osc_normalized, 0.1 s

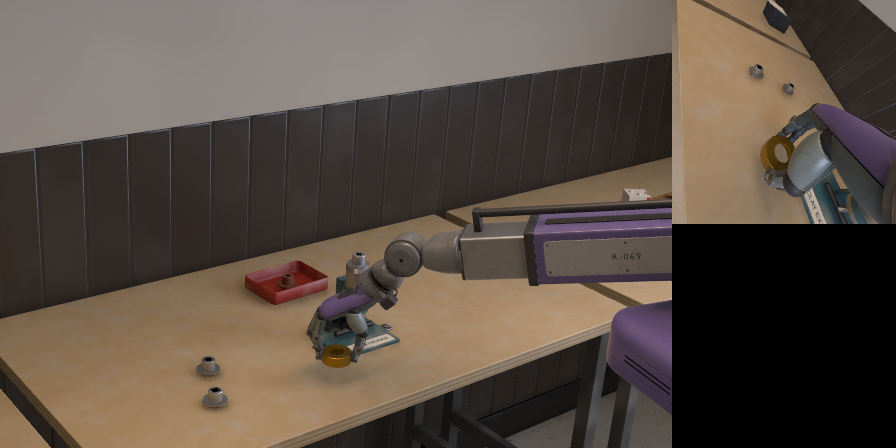R 464 525 59, 0 0 -100, 56 83 0, 45, tips 15 16 122, 24 75 123, 6 76 123, -8 29 72, -16 30 62. Base. Camera -1075 1249 986, 84 -39 -37, -40 -92 5

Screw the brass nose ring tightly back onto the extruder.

[0.049, -0.030, 0.132, 0.000, 0.000, 0.067, 0.36, 0.000, 0.000, 0.000, 0.000, 0.000, 0.000, 0.000, 0.000, 0.000, 0.000, -0.002, -0.006, 0.000, 0.000, 0.000, 0.000, 0.000, 0.000]
